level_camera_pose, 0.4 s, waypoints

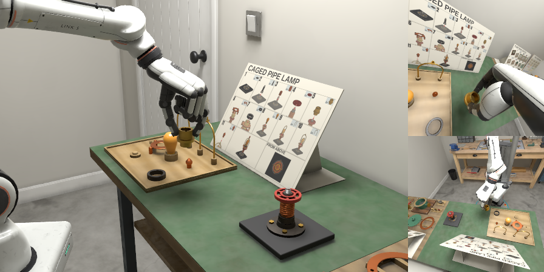R -53 385 1094, -2 100 1, 100 2 -8, 17, tips 22 41 176, 21 94 178, 9 64 89, -15 61 80, -31 59 72. Camera 554, 0 35 94, 100 1 0
R487596524498600501600502492017t500500500i500500500m500500500r500500500l500500500

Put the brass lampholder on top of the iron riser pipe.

R516589495500600500599500489001t501514496i502486497r500501500l501500500
